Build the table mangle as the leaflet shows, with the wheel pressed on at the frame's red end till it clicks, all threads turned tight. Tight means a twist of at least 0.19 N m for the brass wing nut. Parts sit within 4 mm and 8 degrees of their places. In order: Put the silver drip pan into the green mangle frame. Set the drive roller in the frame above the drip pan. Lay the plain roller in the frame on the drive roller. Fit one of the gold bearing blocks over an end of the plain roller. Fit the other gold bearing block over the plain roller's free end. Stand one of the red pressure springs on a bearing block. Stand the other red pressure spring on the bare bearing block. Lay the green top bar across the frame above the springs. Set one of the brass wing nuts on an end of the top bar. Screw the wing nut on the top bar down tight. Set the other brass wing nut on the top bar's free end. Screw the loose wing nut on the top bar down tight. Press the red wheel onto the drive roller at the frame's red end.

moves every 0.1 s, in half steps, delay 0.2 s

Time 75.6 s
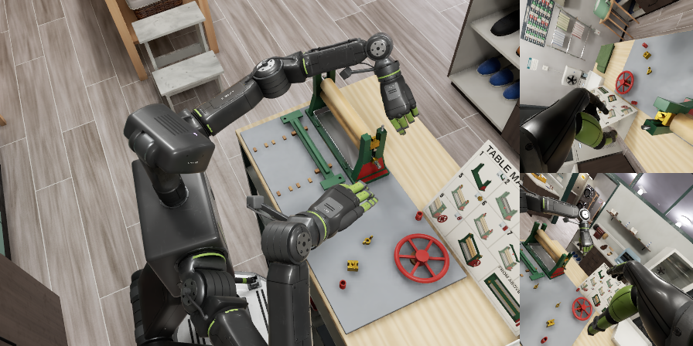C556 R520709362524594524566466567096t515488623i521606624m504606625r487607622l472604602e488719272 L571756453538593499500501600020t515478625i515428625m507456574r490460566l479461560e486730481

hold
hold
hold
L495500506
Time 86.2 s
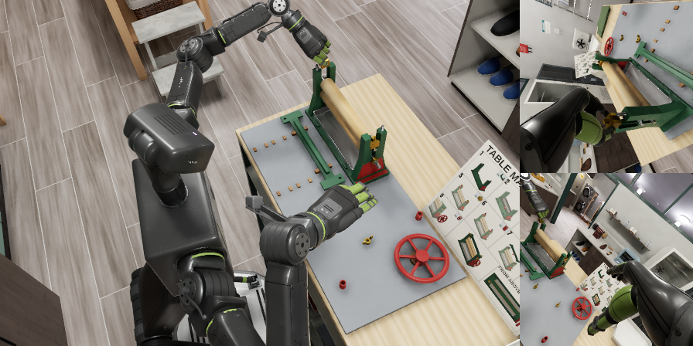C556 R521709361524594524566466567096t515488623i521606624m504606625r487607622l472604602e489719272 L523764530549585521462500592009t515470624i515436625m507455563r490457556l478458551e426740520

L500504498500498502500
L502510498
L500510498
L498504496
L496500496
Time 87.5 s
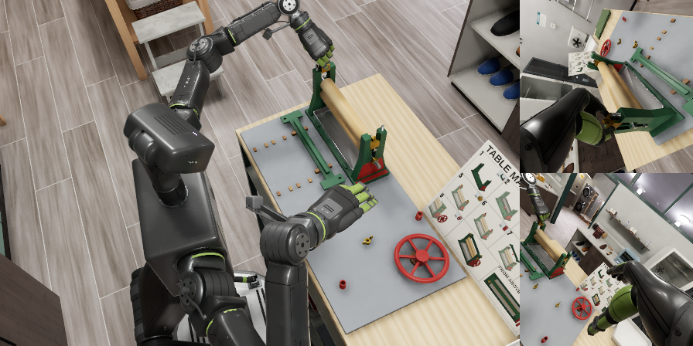C556 R521709361524594524566466567096t515488623i521606624m504606625r487607622l472604602e489719272 L525770530534593515461499592009t515470624i515436625m507455563r490457556l478458551e435740519

L498530498
L498514498
hold
hold
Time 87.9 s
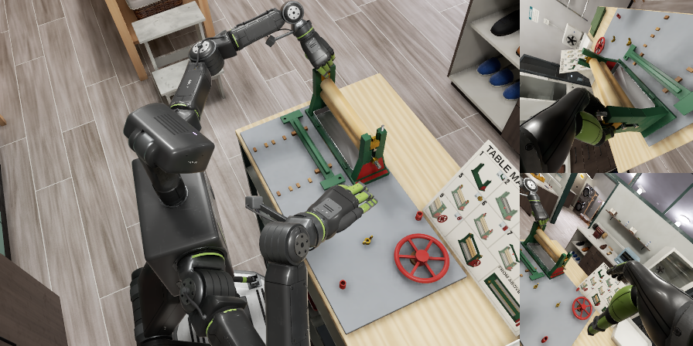C556 R520709361524594524566466567096t515488623i521606624m504606625r487607622l472604602e489719272 L524778530533593517461497592009t515470624i515436625m507455563r490457556l478458551e434742519

Lt500493498i501507498
Lt500499500i500500501
Lt500502500i500498500
Lt500504500i500496500
Lt500507499i500492499m500500502r500501502l500501501
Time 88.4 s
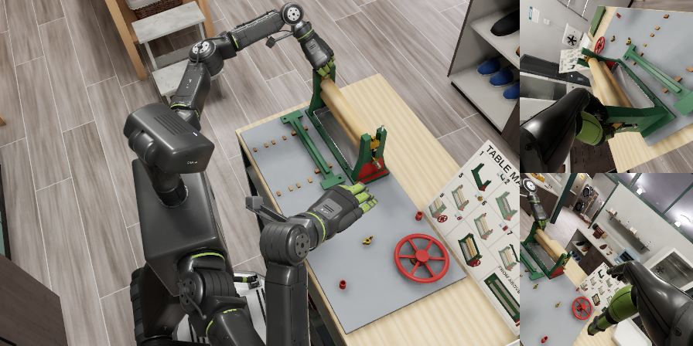C556 R520709361524594524566466567096t515488623i521606624m504606625r487607622l472604602e489719272 L524778530533593517461497592011t515472625i515436626m507455563r490457556l478458551e434742519

Lt500506500i500492500m500503504r500503503l501502505
Lt500503500i500492500m500500506r500502506l500501504
Li500494500m499500506r500501504l501502504
Lm499500506r500500503l501501504
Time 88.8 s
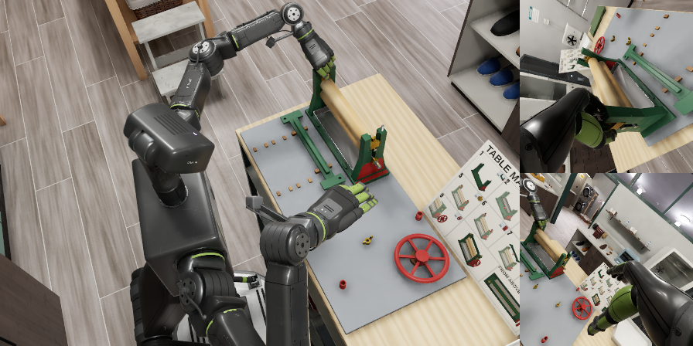C556 R521709361524594524566466567096t515488623i521606624m504606625r487607622l472604602e489719272 L524779530533593517461497592020t515478624i515429625m507457566r490460558l478460554e434742519

Lm500500505r500500502l501501504
Li500499501r500500502
Li500500501r500500502
Lm500500501r500500502
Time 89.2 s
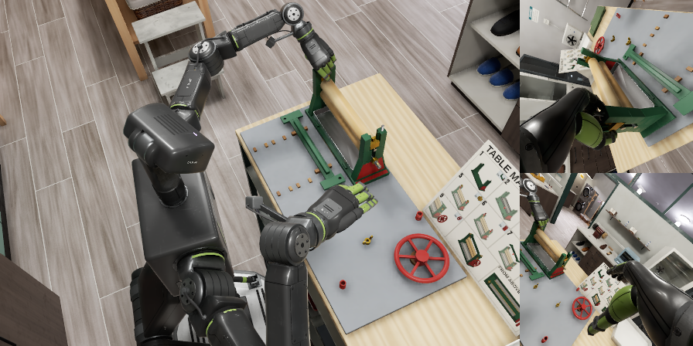C556 R521709361524594524566466567096t515488623i521606624m504606625r487607622l472604602e489719272 L524779530533593517461497592022t514478624i515425625m506457573r490460563l479461558e434742519

L500484498t500498500i500501500r500500502
L498458498t501493499i501506499m500500499r500499500
L509440485500496500500t501488498i501512498m500500497r500499498l500499498e514474497
L529438463498492500500t501486497i501514497r500500497l501500497
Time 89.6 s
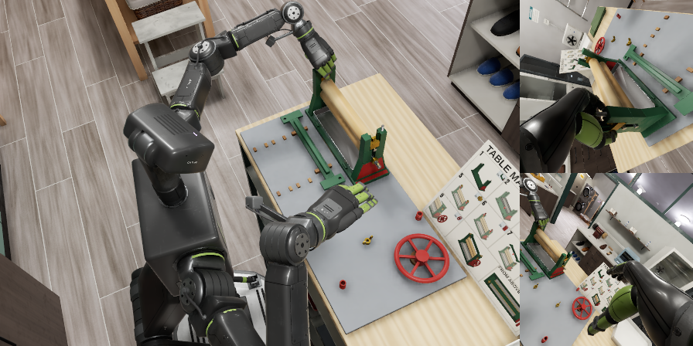C556 R521709361524594524566466567096t515488623i521606624m504606625r487607622l472604602e489719272 L524775530533593517461497592019t515476624i515427625m507456574r490460565l479461559e435741519

L549454442498488500500t500505501i500498501m500500502r500500502l500500501
L564482426498484502500i499493502m500500502r500500502l500500502
L571500419498482502500m500500502r500500502
L571506418498482502500r500500501e549492482
